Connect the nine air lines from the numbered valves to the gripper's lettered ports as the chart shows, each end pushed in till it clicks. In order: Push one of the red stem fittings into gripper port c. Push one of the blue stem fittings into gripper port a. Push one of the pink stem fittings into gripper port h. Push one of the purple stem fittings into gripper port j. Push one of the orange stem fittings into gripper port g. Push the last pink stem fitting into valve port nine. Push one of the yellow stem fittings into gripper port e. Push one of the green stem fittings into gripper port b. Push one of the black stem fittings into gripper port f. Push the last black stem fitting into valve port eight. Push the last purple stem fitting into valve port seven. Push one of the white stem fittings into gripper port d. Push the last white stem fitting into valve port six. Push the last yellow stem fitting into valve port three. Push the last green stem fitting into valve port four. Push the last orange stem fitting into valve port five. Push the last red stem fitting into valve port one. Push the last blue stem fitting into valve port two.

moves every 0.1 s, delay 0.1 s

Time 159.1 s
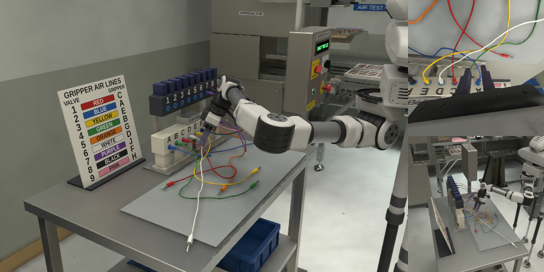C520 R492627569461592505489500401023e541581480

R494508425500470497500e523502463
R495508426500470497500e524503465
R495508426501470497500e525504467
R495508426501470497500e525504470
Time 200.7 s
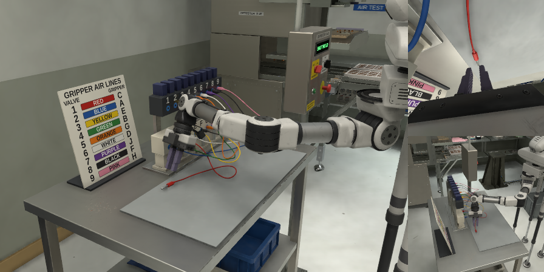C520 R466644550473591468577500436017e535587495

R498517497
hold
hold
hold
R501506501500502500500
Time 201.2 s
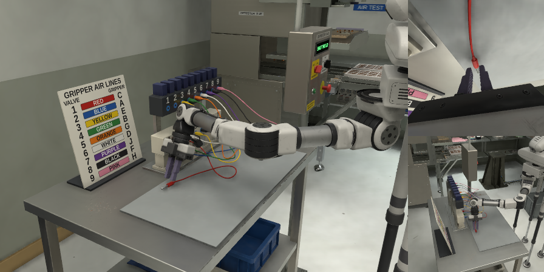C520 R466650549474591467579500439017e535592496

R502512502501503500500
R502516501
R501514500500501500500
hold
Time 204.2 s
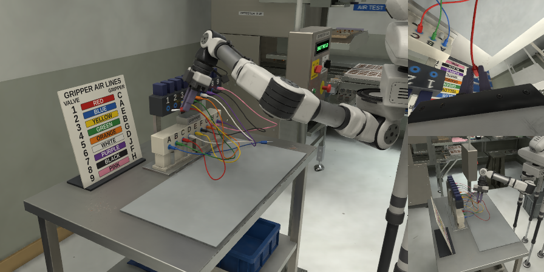C520 R479589555460591488529500404013e544560486

R505502525500540501500e498516492
R503504525500538500500e496517496
R497508527500535500500e491521505
R491513528500531500500e487525513
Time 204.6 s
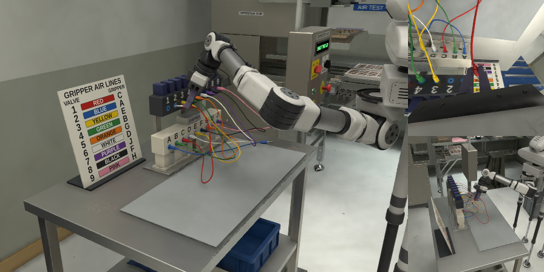C520 R481590565459591511475500403013e543565482

R485517523500521500500
R483517517
R488511509500502501500
hold
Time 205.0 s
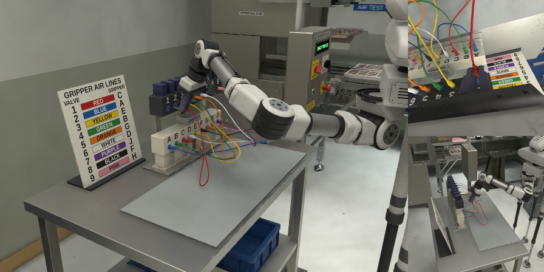C520 R476596574465591522447501415013e539574488

hold
hold
hold
R498500501
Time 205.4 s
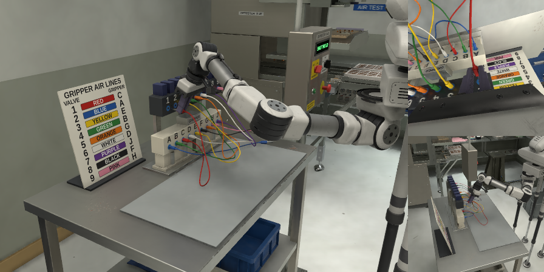C520 R474597575464591523447500415013e539574488

R496500502
R495500503
R495500503
R495500503
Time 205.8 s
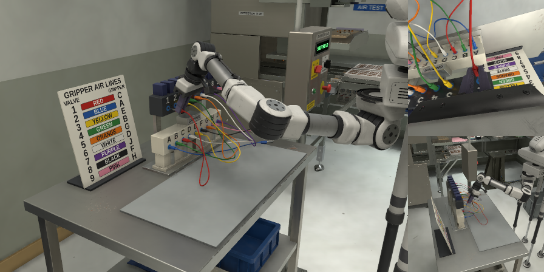C520 R473597576465591523447500415013e538574490

R494500504
R492500505
R490500507
R488500507
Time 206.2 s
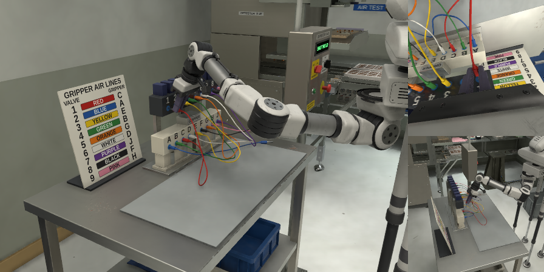C520 R470597578465591523447500415013e537574492

R487500508
R486500508
R485500509
hold
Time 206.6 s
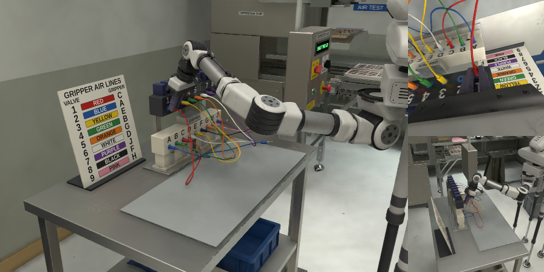C520 R466597580466591522447500415013e536574497

hold
R498500501
R502500498
R503500498e503499490
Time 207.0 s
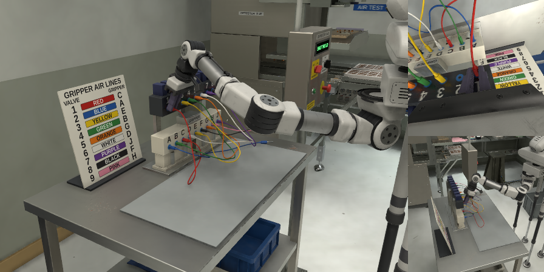C520 R466597581465591522447500415013e535574499

R503500498
hold
hold
hold
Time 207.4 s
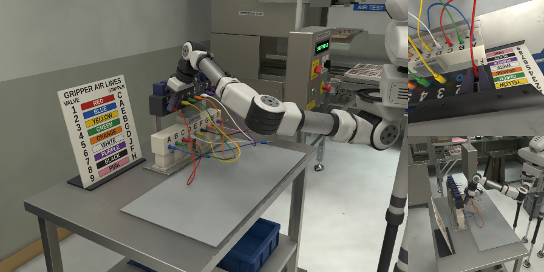C520 R466597581464590523447500415013e536574497

hold
R501499500500500500500
hold
hold
R501499499
R500500500
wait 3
R500500500500500500514
R500500500500500500510
hold
hold
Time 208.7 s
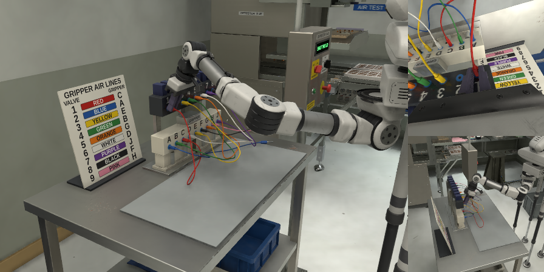C520 R466597581464591523447500415013e536574498

hold
hold
R502498499
R511490493
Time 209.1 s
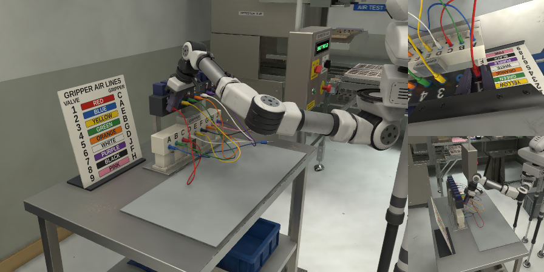C520 R466597581464591523447500415023e536574498

R522481489500502500500
R536474492500508500500
R546475502499516499500e507491485
R551483520498527499500e502495497
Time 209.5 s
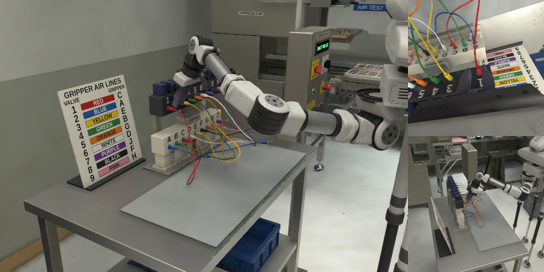C520 R474590578465590524444500417023e538572492

R552492534498534498500e497502508
R552498543498539498500e492507520
R551499544498539499500e491507526
R551498544498539499500e491506531
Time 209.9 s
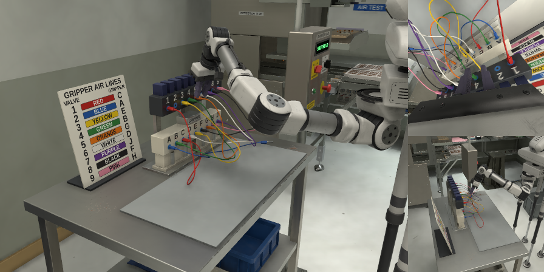C520 R494586589479592534415500448023e537572494

R551498543498539499500e492503535
R551499543498539500500e493502539
R551499543498539500500e495501542
R551498543498539501500
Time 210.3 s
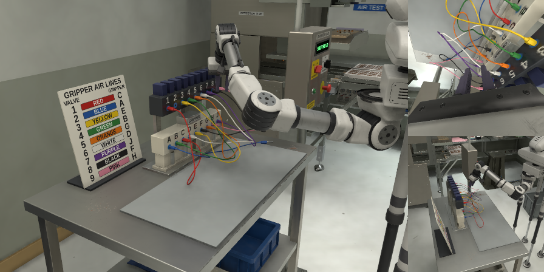C520 R514585606500593537400500500023e534573507

R550498542498539501500
R550499543498538501500
R550499543498538501500e508494557
R551499543498538502500e514482554
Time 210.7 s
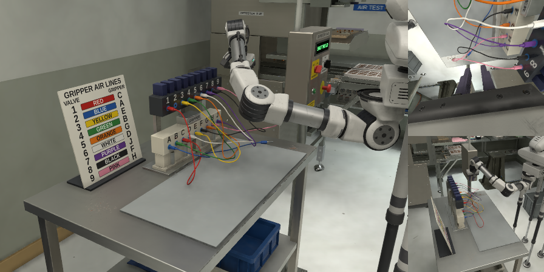C520 R534584623518594530414500551023e534573528

R551498542499539502500e518481555
R551497542499539502500e523487560
R551499543499538502500e529489562
R550503545500537503500e535486560
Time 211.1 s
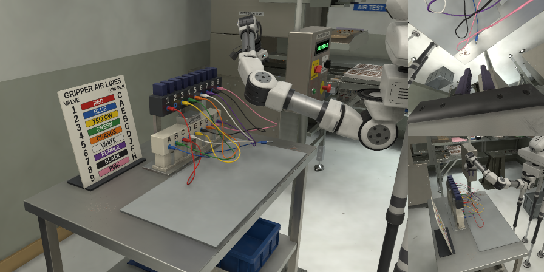C520 R554583640528595514453501588023e540567551

R546508546500534502500e540490557
R536522547500524502500
R524537548500513501500
R515548548501505500500
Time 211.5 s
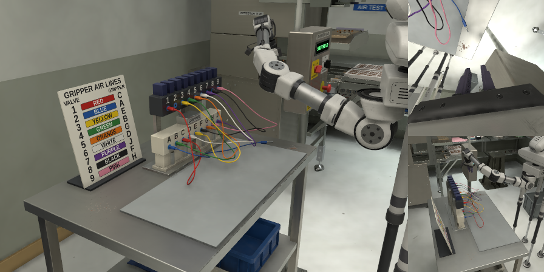C520 R572587658529596500496501600023e556564575

R510553545
R507558537e522524526
R504563527
R500568515
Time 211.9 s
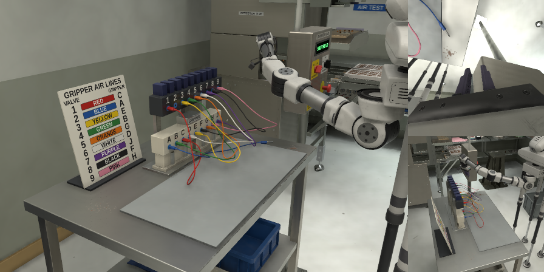C520 R578607676530595499502501600023e568573589

R497570504
R496570498e484536492
R494564492e481531487
R489549480
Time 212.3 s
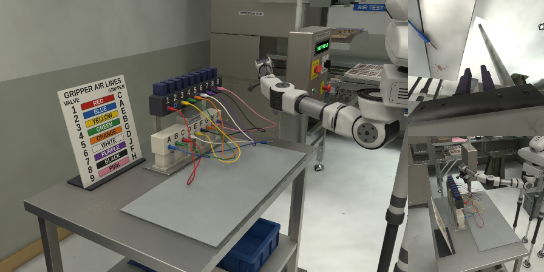C520 R578634679529596499501501600023e565587590

R481531467
R477514459
R477506457e465505457
R478501458
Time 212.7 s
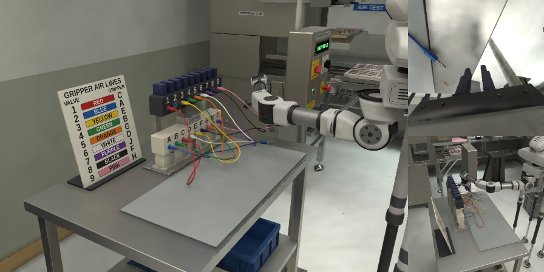C520 R571649668529596500501500600023e553596578

R478500459
R481500464
R485500473
R492500486
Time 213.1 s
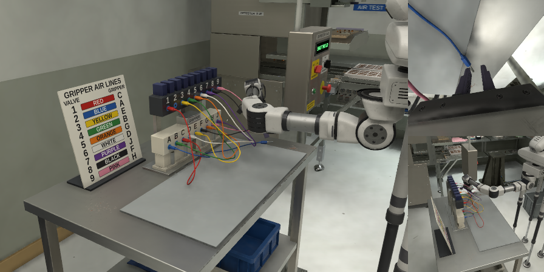C520 R563649652529596500501500600023e542598561

R497500495
R500500499500500501500
hold
hold
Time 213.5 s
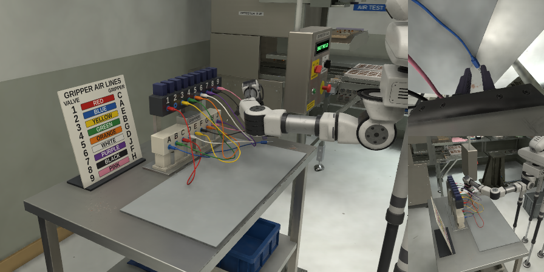C520 R561649648529596500501500600023e540598558

R500501501e500496501
R498507501
R497513502
R498516501
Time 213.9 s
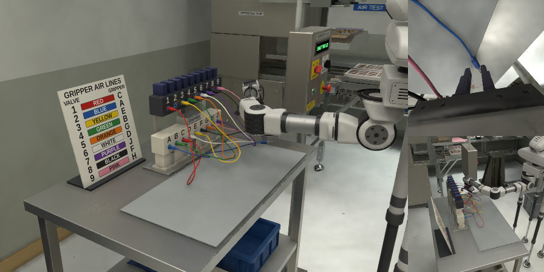C520 R561650648529596500501500600023e540597558

R499515501
hold
R500504500
hold
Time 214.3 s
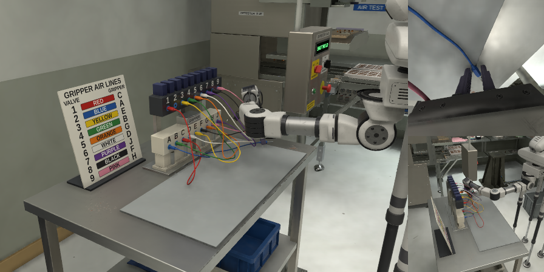C520 R560656648529596500501500600023e541600558

R500501500500500500477
hold
hold
hold
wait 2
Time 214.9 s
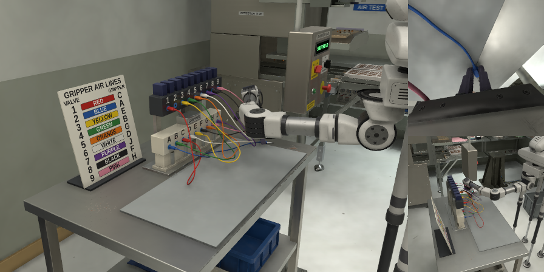C520 R560656648529596500501500600013e541600558

hold
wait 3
R506490499500500505500
R513480495500499510500
R523476487500497513500e495475492
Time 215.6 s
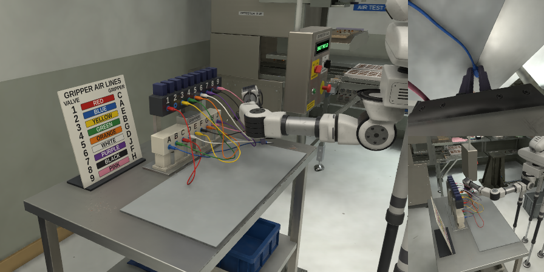C520 R561655648527596500501500600013e541600558

R530482478499494513500e494475489
R535488472499493512500e495477489
R535493471499492510500
R529494476499493508500
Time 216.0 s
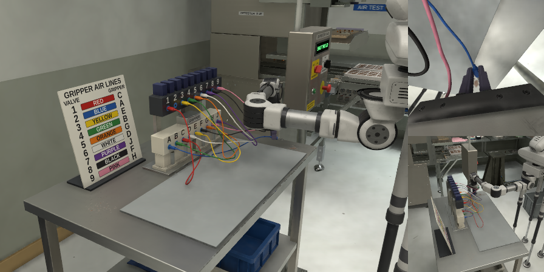C520 R572647641509600500494500600013e539590554

R521496482499495505500
R511498490499498503500
hold
hold
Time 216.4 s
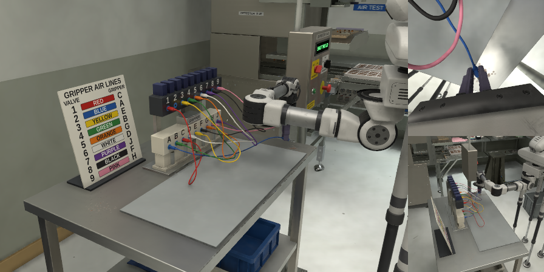C520 R581645633500600500487500599013e538587553

hold
hold
hold
hold
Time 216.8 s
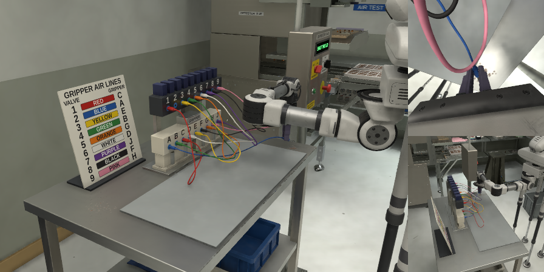C520 R581645633500600500487500599013e538586553

hold
hold
hold
hold
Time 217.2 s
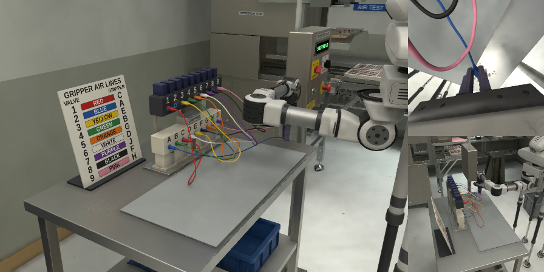C520 R581645633500600500487500599013e538586553

R500499485500495500500
R500499467500489500500e491496474
R498498449500483500500e486494456
R495497438500478499500e486496444
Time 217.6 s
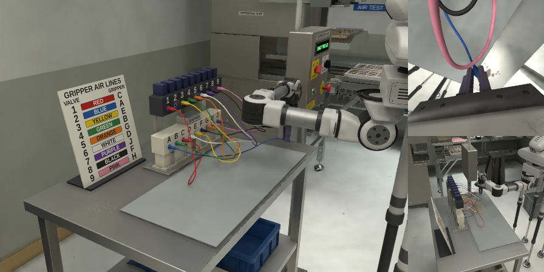C520 R581645627500600500480500598013e536586548

R489497433500472498500e488499433
R482498432500467497500e492499422
R474499435501464497500e499500416
R469499438502462496500e508503413
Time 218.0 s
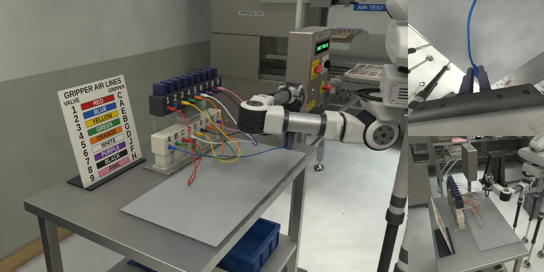C520 R577644602501600501447499585013e532585522

R465499441502460496500e516504412
R464497443503460497500
R463494446504460498500
R463491449505461498500
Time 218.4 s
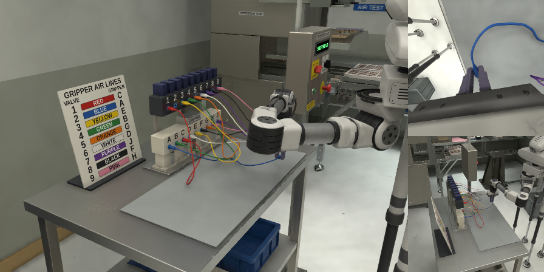C520 R564643578504600506411500545013e537586487

R462487453505461499500e541500435
R462482456506461500500e543497444
R461475461506461501500e540493454
R459468468507461501500e533490468
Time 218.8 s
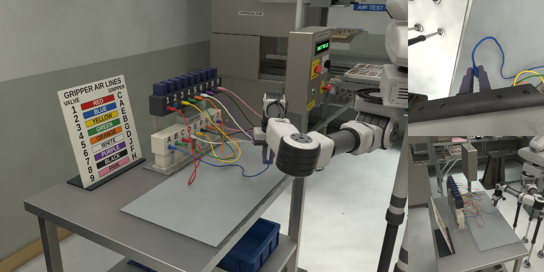C520 R549638559499599515400500492013e554587460

R457458481506464502500e518480485
R456450494505467503500e504471500
R460444509504474502500e490465516
R463443520503480502500e482463527
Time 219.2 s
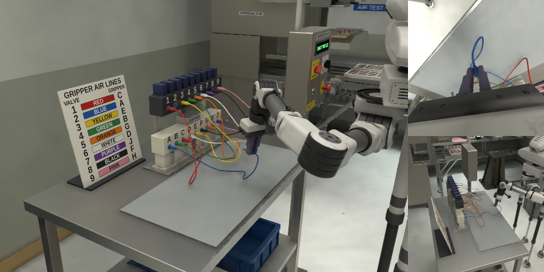C520 R533623550487597520417500445013e562580452

R464445528502484502500e478463535
R462448532502485502500e478463540
R457454534501487501500e478467544
R452462536501488501500e478473548
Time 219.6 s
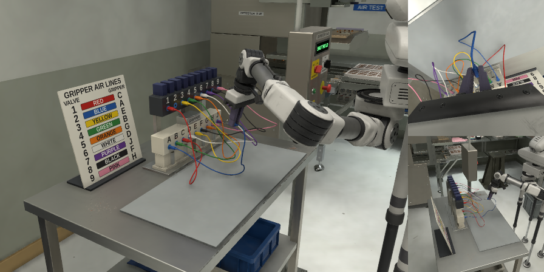C520 R517601560480596518433500425013e554566465

R446478537501490501500e477484550
R443493537501493502500e477494550
R446507534500496501500e478503547
R452515530500497501500e481509541
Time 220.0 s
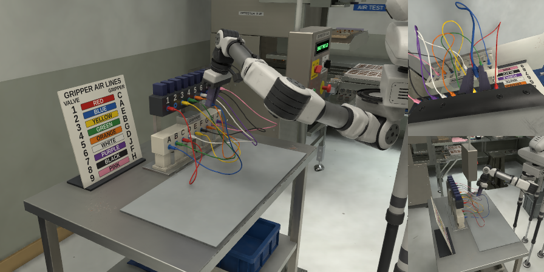C520 R497590574477596516445501417013e545558485

R463519523e486511531
R474519516e491511520
R486513508
hold
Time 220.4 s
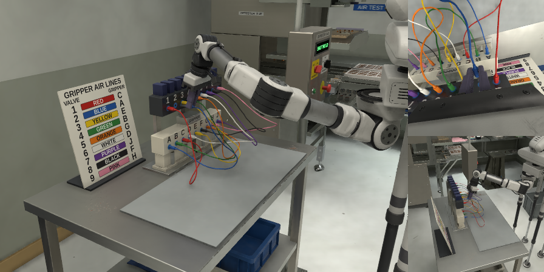C520 R481596584476596515447501415013e539561498

hold
hold
hold
hold
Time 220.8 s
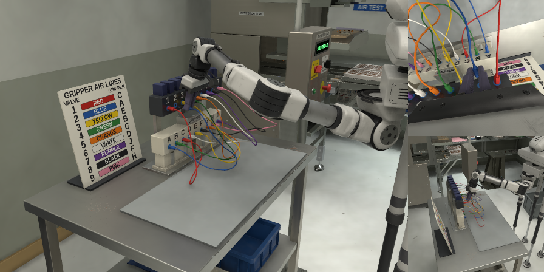C520 R480597585476596516447500415013e539562499

hold
R500500499
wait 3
R499499501501499502500
R497497502502499503500
R496497503
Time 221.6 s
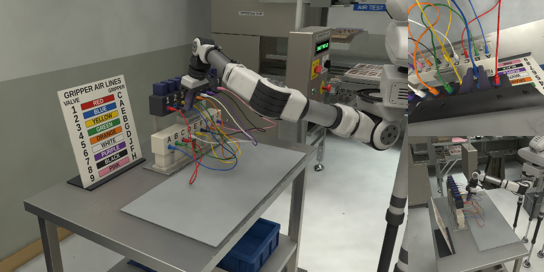C520 R480597584475596516447500415013e539562499

R495498503
R495500504
R494500504
R492500506
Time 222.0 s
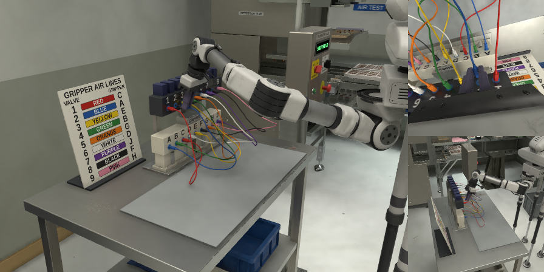C520 R478597585473595517448500415013e538563500

R489500507
R487501508
R487501508500500501500
R486501509
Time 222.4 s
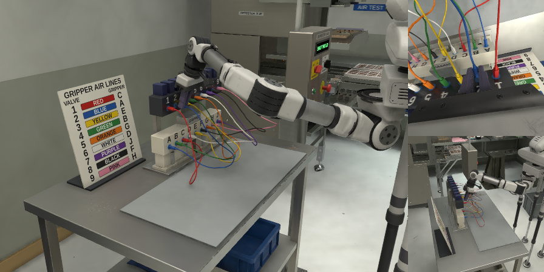C520 R475596588473595517447500415013e537563504

R485502509
R487502508
R492501504
R497501501e501497496
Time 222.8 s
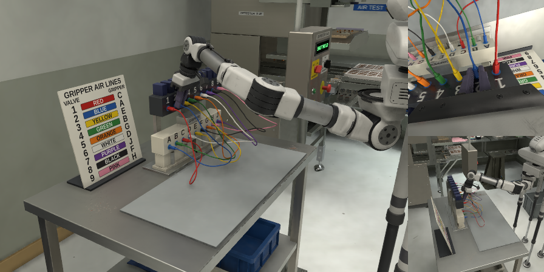C520 R472597590474595516447500415013e536564509

R501501499e503496489
R502501499
hold
R502500499
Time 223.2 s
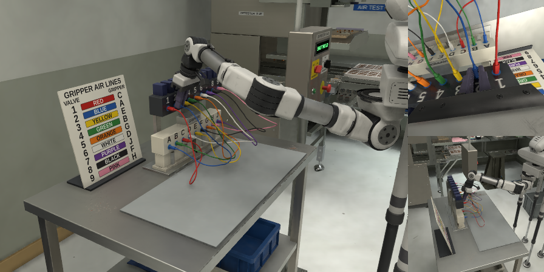C520 R472597590472595517448500415013e537563506

hold
hold
R500500500500500500500
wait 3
R501500499500500500514
R501500500500500500510
hold
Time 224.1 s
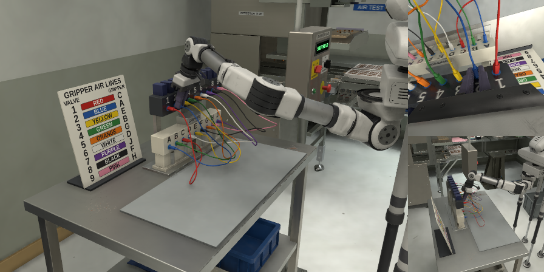C520 R472597590472594517448500415013e537563506

hold
hold
hold
R502497497
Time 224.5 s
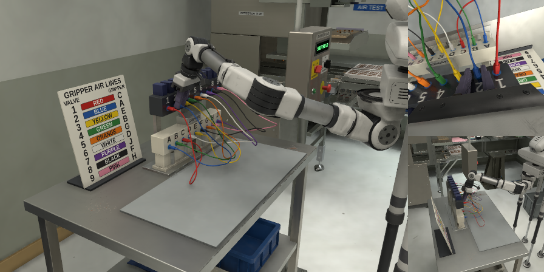C520 R472597590472595517448500415023e537563506

R510490493
R520482487500500500503
R529476483
R534477478500500500512
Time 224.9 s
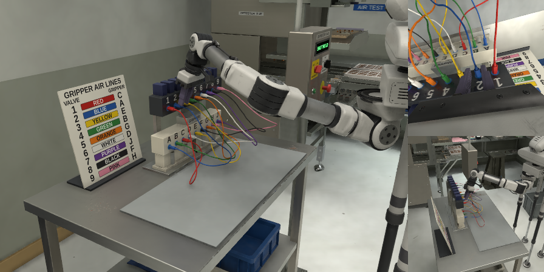C520 R477592586472594517448500415023e538561503

R538480475e510498467
R541486473500500500511
R542490473
R543492473500500499510
